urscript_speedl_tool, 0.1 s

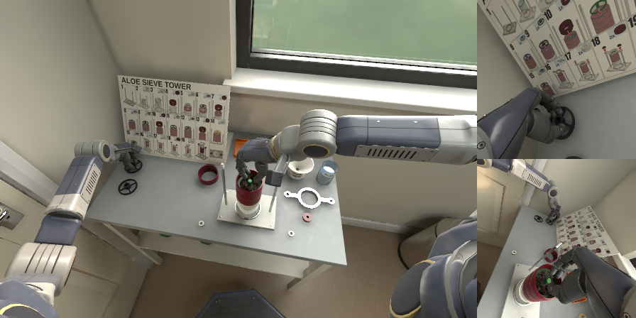R 33 472 317, -2 100 0, -83 -2 55, 14, tips 15 30 124, 24 59 125, 7 61 126, -10 43 57, -22 41 51. L -415 662 498, 0 100 0, 19 0 -98, 17, tips 15 -31 125, 23 -62 126, 7 -63 126, -10 -40 65, -21 -40 58. Base. Head -5 52. Camera 683, 0 79 62, 100 0 0

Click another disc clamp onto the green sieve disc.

speedl(in_tool([-0.139, 0.012, -0.043, 0.02, -0.02, 0.50]), a=5) # right
rq_move(200) # right
set_thumb([0.000, 0.000, 0.000]) # right
set_index([0.000, 0.000, 0.000]) # right
set_middle([0.000, -0.007, -0.010]) # right
set_ring([0.000, 0.005, 0.025]) # right
set_little([-0.008, 0.006, 0.023]) # right
speedl(in_tool([0.010, 0.004, -0.035, 0.00, 0.00, 0.09]), a=5) # left
rq_move(255) # left
set_thumb([0.000, 0.000, 0.000]) # left
set_index([0.000, 0.000, 0.000]) # left
set_middle([0.000, 0.000, 0.000]) # left
set_ring([0.000, 0.000, -0.015]) # left
set_little([0.009, 0.000, -0.012]) # left
set_base([0.000, 0.000, 0.00])
set_head([0.00, 0.00])
